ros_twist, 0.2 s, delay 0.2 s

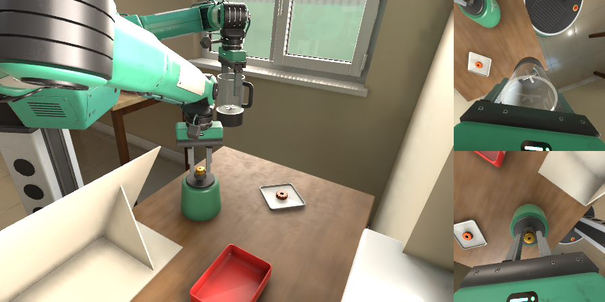R 449 -187 937, 0 -1 -100, -98 -19 0, 31. L 516 84 1073, 0 0 -100, -43 90 0, 87. Base. Camera 538 -798 1329, -3 87 -49, 100 5 3

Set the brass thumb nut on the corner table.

right_twist: {linear: {x: 0.000, y: 0.000, z: 0.000}, angular: {x: 0.00, y: 0.00, z: 1.78}}
right_gripper: {position: 0.014}
left_twist: {linear: {x: 0.000, y: 0.000, z: 0.000}, angular: {x: 0.00, y: 0.00, z: 0.00}}
left_gripper: {position: 0.070}
cmd_vel: {linear: {x: 0.000, y: 0.000}, angular: {z: 0.00}}
